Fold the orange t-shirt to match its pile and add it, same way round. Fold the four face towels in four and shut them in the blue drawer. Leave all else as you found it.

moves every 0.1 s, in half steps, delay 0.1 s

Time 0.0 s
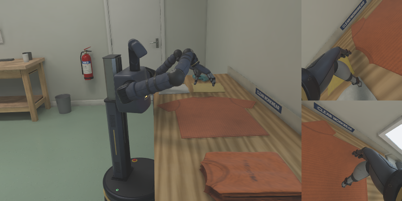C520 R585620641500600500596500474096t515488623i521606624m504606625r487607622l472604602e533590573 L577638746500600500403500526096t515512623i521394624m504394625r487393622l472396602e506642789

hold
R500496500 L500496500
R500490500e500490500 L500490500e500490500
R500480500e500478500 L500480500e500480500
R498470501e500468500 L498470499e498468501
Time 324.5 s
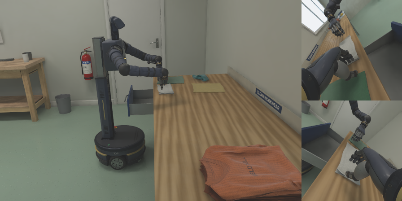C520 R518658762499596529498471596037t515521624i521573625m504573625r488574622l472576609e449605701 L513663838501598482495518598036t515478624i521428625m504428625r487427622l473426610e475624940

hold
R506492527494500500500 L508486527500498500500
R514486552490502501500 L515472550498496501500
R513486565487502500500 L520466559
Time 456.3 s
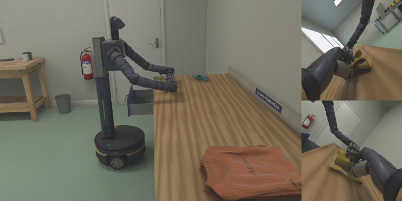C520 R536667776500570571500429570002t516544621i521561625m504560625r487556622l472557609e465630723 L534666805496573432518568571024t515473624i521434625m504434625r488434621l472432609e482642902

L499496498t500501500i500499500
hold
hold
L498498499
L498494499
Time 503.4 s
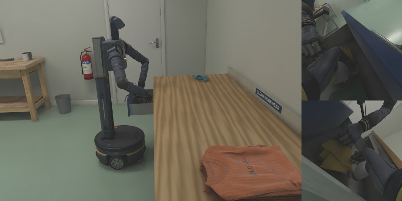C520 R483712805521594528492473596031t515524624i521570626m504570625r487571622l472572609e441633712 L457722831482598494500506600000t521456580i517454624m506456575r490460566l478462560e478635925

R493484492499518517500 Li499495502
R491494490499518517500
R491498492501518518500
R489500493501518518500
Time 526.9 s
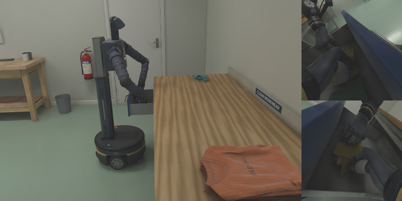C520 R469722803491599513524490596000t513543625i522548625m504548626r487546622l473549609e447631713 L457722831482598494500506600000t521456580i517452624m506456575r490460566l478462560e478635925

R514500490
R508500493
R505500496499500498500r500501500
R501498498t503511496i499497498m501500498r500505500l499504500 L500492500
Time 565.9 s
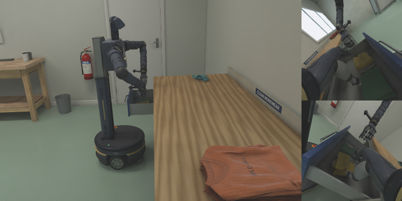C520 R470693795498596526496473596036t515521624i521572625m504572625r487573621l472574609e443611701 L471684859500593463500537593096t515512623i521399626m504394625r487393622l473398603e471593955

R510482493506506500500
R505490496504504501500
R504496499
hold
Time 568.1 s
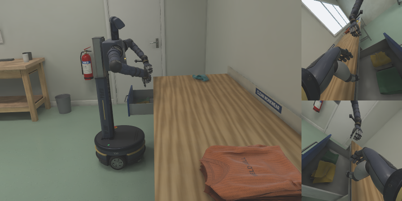C520 R483659792503592539508461592036t515521624i521572625m504572625r487573621l472574609e434597695 L487657874512591460476542588064t515493625i521414626m504413625r488415622l472413609e434587970

R564470506500510500500e518504503 L577480519498474499500t500497500i500502500m500503500e512502498
R569472506500510500500e536506510 L580480518498476499500t500502500i500499500m500501500e520504498
R569476506500508500500e543504512 L582484515498474499500t500498500i500501500m500501500e530500495
R571478508500508500500e543504512 L581482513498474499500t500502500i500499500m500501500r500503500l500504500
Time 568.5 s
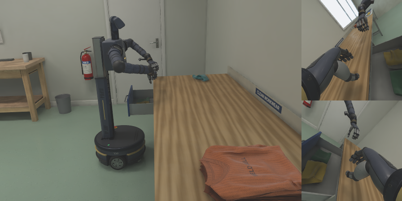C520 R497653793506592538516461591036t515521624i521572625m504572625r487573621l472574609e441598697 L503652878519590461460543581058t515489625i521417626m504416625r488415622l472413609e437588970

R569480508500510500500 L574482511497474497500t500493500i500504500m500505500r500505500l500506500
R565482508500510500500 L567484509497474497500t500497500m500505500r500505500
R561482509501512498500 L567484507499474496500m500505500r500505500l500504500
R559484509501512498500 L569484506498472494500t500497500i500505500m500504500r500504500
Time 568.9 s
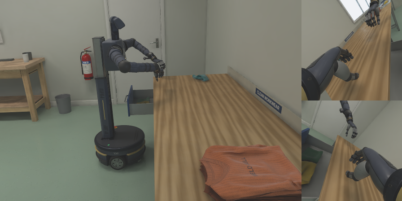C520 R512648795508592538522461590036t515521624i521572625m504572625r487573621l472574609e450599700 L520649881528589463446546571052t515486625i521419626m504420626r488419622l472419609e444586968

R560486511502514499500 L567486509498472494500t500496499i500502499m500501499
R558486514502514499500 L567488509498472494500t500501500m500501500e541480483
R558486518501514498500 L569486506498474494500t500498500i500503500m500501500
R558488520501514498500e540494521 L569488506496474495500t500491499i500506500m500503500
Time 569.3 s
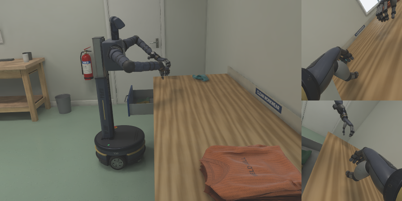C520 R526645797512592538530460587036t515521624i521572625m504572625r487573621l472574609e458600704 L536645883538587469434549557046t515484625i521422625m504423625r488423622l472421609e454579965

R559488522501516498500e540488523 L570486504496472495500t500498499i500500501m499500500e540498480
R559488522501516498500e540490523 L570488502498472494500i500499500e540510482
R558490524502514499500e542492527 L568490503498472494500t500504500m500499500e540514480
R558492526502514499500 L570490502498472494500
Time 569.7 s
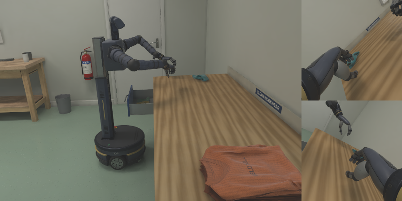C520 R539642802517591537539459582036t515521624i521572625m504572625r487573621l472574609e467598709 L551642885547585476426553542042t515481624i521424626m504424625r488423622l472421609e463579960

R561492528501514498500 L571490501498472494500
R559494528501514498500 L571492500498474494500
R554496528501514498500 L565494499496476495500
R545496524501512498500 L554494500496480495500e540496465
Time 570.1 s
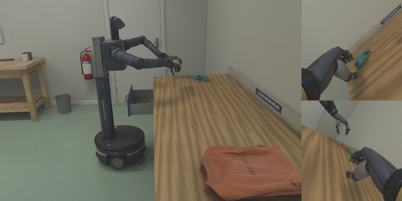C520 R552641808521591537547458577036t515521624i521572625m504572625r487573621l472574609e476597716 L567641885554583485421556525044t515483624i521424625m504424625r488423622l472421609e474580953

R530498516501508498500e523488522 L537496499499486496500e529496472
R519498509 L523494499501490498500
R509498503500502500500 L508498500
L502500499
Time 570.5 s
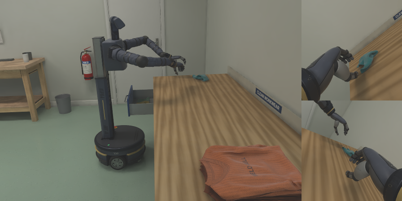C520 R560640812525590536551456574036t515521624i521572625m504572625r487573621l472574609e481595721 L576639886557581490420558515044t515483624i521424625m504424625r488423622l472421609e480579948

L500500500
R498500501
hold
Lt500498500i500502500m500502500r500502500l500502500
L507502502t500496500m500501500
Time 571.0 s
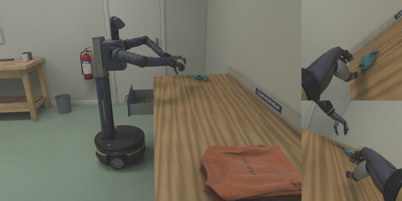C520 R560640813524590536552457574036t515521624i521572625m504572625r487573621l472574609e481595722 L577640886557581490420558515044t515483624i521424625m504424625r488423622l472421609e481579947

L516504504501500502500t500499500i500501500l500501500
L529510506502498506500m500501500l500501500
L542516506503498510500t500501500
L550522508503498511500
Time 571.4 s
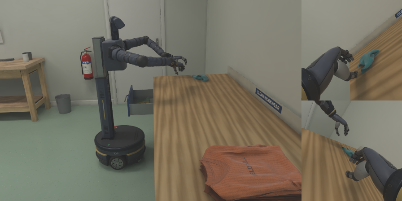C520 R560640813525590536552457574036t515521624i521572625m504572625r487573621l472574609e481595722 L580641887556582491419557514041t515481624i521425625m504425625r488425622l472423609e483579946

L555528509503496511500
L554532507505496511500
L554536505505498511500
L551538503506498513500e534516448
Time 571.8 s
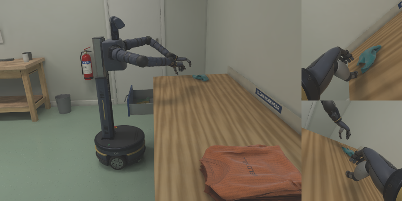C520 R560640813525590536552457574036t515521624i521572625m504572625r487573621l472574609e481595722 L592647888549587495414549514041t515481624i521425625m504426625r488425622l472423609e490580937

L548540500506496513500e535524443
L541540498506494513500e529520443
L535542500506496513500e529522443
L525534499505498509500
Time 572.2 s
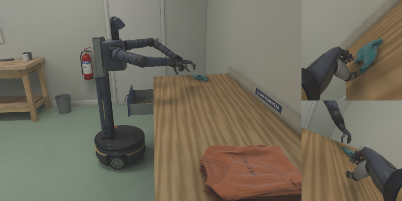C520 R560640813524590536552457574036t515521624i521572625m504572625r487573621l472574609e481595722 L602656889539592499409539514041t515481624i521425625m504426625r488425622l472423609e497584924

L516522499504498505500
L508510500
hold
hold
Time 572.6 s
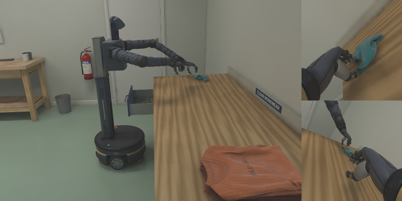C520 R560640812525590536552457574036t515521624i521572625m504572625r487573621l472574609e481595722 L606662889535594502407534514041t515481624i521425625m504426625r488425622l472423609e501586916

hold
L502514499502498506500e502506487
L502530499503498510500e510514472
L503536497502500512500e510516464
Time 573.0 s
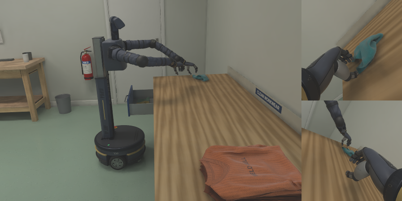C520 R560640813525590536552457574036t515521624i521572625m504572625r487573621l472574609e481595722 L606663889533594503406533513041t515481624i521425625m504426625r488425622l472423609e501587915

L503532497501500510500
L501520498502500506500
L500512500
L500506500e499512502
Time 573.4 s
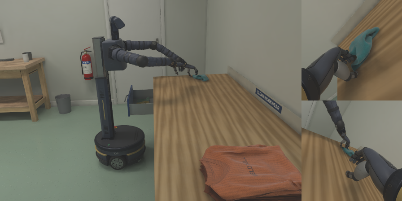C520 R560640812524590536552457574036t515521624i521572625m504572625r487573621l472574609e481595722 L606670888526596504404526513041t515481624i521425625m504426625r488425622l472423609e503590908

L500508500e494514508
hold
hold
hold
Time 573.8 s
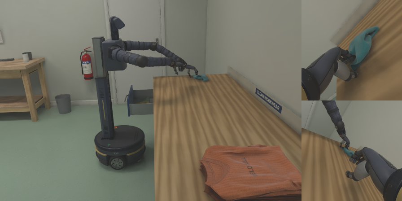C520 R560640813525590536552457574036t515521624i521572625m504572625r487573621l472574609e481595722 L606671888526596504404526513040t515481624i521425625m504426625r488425622l472423609e503592909

Lt500499500i500501500r500502500l500502500
Lt500493499i500504499m500502499
Lt501487498i500507499m500504499
Lt501483497i500509498m500505499
Li500507499m500504500r500506500l500506500
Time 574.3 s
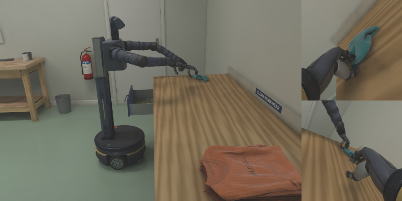C520 R560640813524590536552457574036t515521624i521572625m504572625r487573621l472574609e481595722 L606671888526596504404525513028t516472623i521430625m504428624r488427622l472425609e503592909

Lt499509502i500496501m500498501r500500499l501500500
Lt499512503i500495502m500499501r500501500l500501500
Lr500499500
Lt500501500i500502500m500503500r500502500l500502500
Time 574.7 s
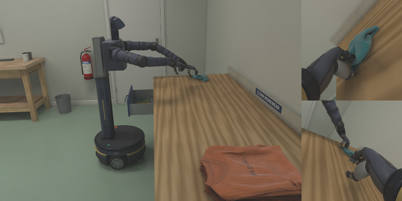C520 R560640812525590536552457574036t515521624i521572625m504572625r487573621l472574609e481595722 L606671888526596504404526513030t515475624i521429625m504429625r488429622l473427609e503592909

Lt500496500m500501500r500506500l500506500
Lt501490498i500505499m500502499
Lt501486496i500507498m500503499r500504500
Lt501485496i500508498m500504499r500503500l500502500
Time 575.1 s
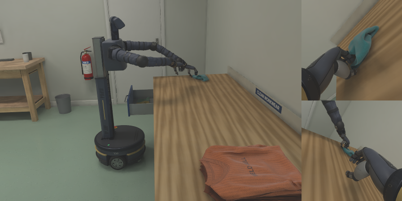C520 R560640813524590536552457574036t515521624i521572625m504572625r487573621l472574609e481595722 L606671888526596504404526513022t516469623i521433625m504431625r488434622l472432609e503592909

Ll500502500
Li500504500m500503500r500502500l500502500
Lt500497500i500503500m500503500r500502500l500503500
Lt500496500i500504500m500503500r500503500
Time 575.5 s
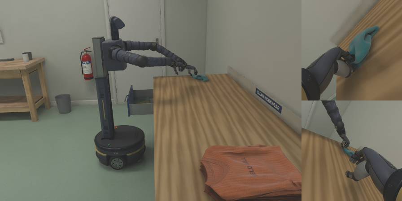C520 R560640813524590536552457574036t515521624i521572625m504572625r487573621l472574609e481595722 L606671888526596504404526513005t516458620i521440624m504435624r488437622l472434609e503592909

Lt500495499i500504499m500503500r500503500l500503500
Li499505499m500503500r500503500l500503500
Lt500494498i499506499m500503500r500503500l500503500
Ll500503500
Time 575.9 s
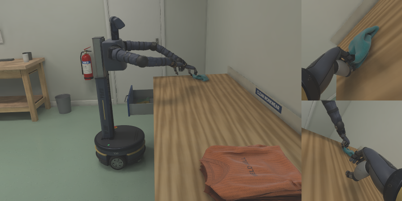C520 R560640813524590536552457574036t515521624i521572625m504572625r487573621l472574609e481595722 L606671888526596504404526513003t516457621i521440624m504439624r488440622l472438609e503592909

Lt501493498i500507498m500502500r500502500
Li500507498r500502500l501502500
Lt501492497i500508497m500502499r500502500
Lr500502500l500502500
Lt500492497
Lm500501500
hold
hold
Lm500501500
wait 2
R499500496 L491500498498498501500t500492497i500509498
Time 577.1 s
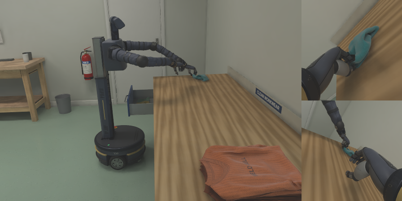C520 R560640813524590536552457574036t515521624i521572625m504572625r487573621l472574609e481595722 L606671888526596504404526513000t516457622i521440625m504442624r488444622l472443609e503592909

R495500489500498500500 L482498497498496501500
R490498482498496501500 L469492495500494500500m500501500r500501500
R486498475498494501500 L459490489499490498500t501490497i499509497m500502500l500501500e481498556
R484498469498492501500 L453490483497486497500e479510556
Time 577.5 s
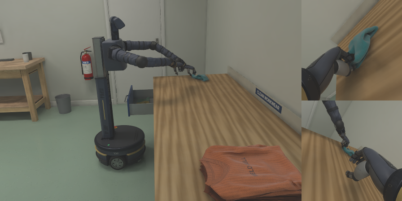C520 R559640810524590536551457575036t515521624i521572625m504572625r487573621l472574609e480596720 L602670888526596504404525510000t516457622i522441625m504443624r488444622l472443609e502590914

R484498467498492501500 L450492480497486497500t501490496i499509497r500501500e480506546
R483498465497492503500 L451494475498486499500t501490496i499510497m500502499r500502500l501502500e488504529
R481498466497490503500 L452500473498486499500e493504517
R483498465498490501500 L451502471498486499500
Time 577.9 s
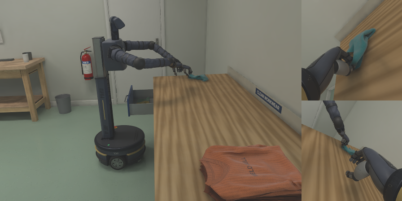C520 R555640803521591535547459578036t515521624i521572625m504572625r487573621l472574609e475598716 L592668883528596505404528499000t515456622i521441626m504443624r488446622l472444609e498592924

R483498465498492501500 L453500468498486501500m500503499
R483498465497492503500 L454500464498486501500
R481500466497492503500 L453502462498486501500t502489496
R483498465498492501500 L454502459498486501500i499511496e507502483
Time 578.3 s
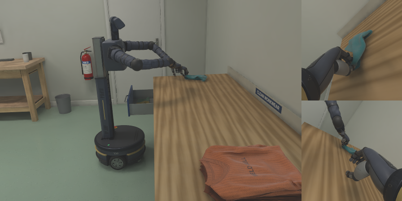C520 R551640796518592535542461582036t515521624i521572625m504572625r487573621l472574609e471599712 L582668876528596507405529489000t515457622i521441626m504443624r488447622l473445609e497592925

R483498465498492501500 L456500459498486499500e510498478
R483498465497492503500 L457500461498486499500e508504479
R483500465497490503500 L455500461498486501500
R484498467496490501500 L456500463500486500500
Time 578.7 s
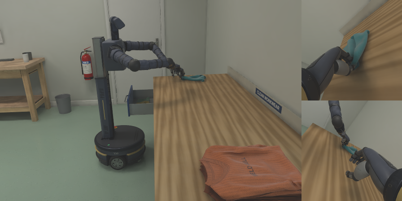C520 R547639788515593534537463585036t515521624i521572625m504572625r487573621l472574609e467599709 L572669867528596508407529478000t515456622i521441626m504444624r488447622l473445609e499593921

R482498468496492501500 L456502463500486500500
R484498469499494502500 L457500461500488500500
R486500473499494502500 L455502461501488502500e510506470
R490500480498494501500 L457502463501488502500e510506466
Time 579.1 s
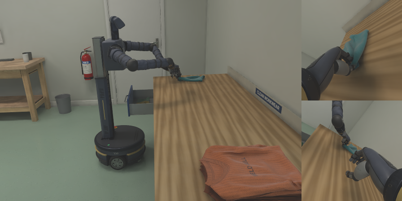C520 R544639781512594533532465588036t515521624i521572625m504572625r487573621l472574609e463599707 L562669859528596510410529468000t515456622i521441626m504443624r488447622l473445609e500596915

R496498487498496501500 L457500461501490502500e509512462
R498498494 L457502461500490500500e507512462
L457504461498488501500e508510458
L457502461499488502500e509504453
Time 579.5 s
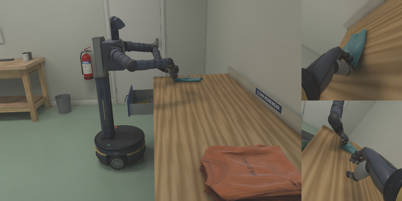C520 R542639777510594532529466589036t515521624i521572625m504572625r487573621l472574609e462598706 L553669851526596512413529461000t514456622i521441626m504443624r488447622l473445609e502598908

L459502460501488502500e506508452
L459502460500488500500e504512451
L459504462500488500500
L462502465501490502500
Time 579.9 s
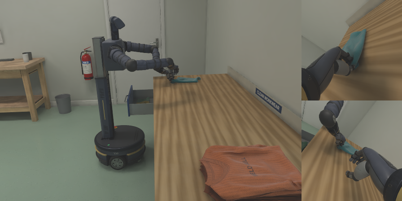C520 R542639777510594532529466589036t515521624i521572625m504572625r487573621l472574609e462598706 L544670842524596514416528453000t514456622i521441626m504443624r488447622l473445609e504600898

L467502468501490502500
L475502474
L485502484500496500500
L494500493
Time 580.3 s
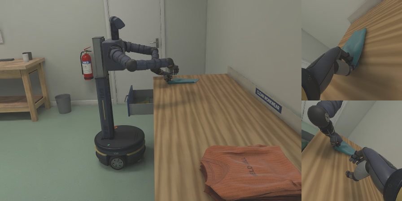C520 R542639777510594532529466589036t515521624i521572625m504572625r487573621l472574609e462598706 L536670835523596516420527447000t514456622i521441626m504443624r488447622l473445609e504603890

L498500499
hold
hold
L498500499
L495498497t502494498i500507498m500501500r500498500l499498500
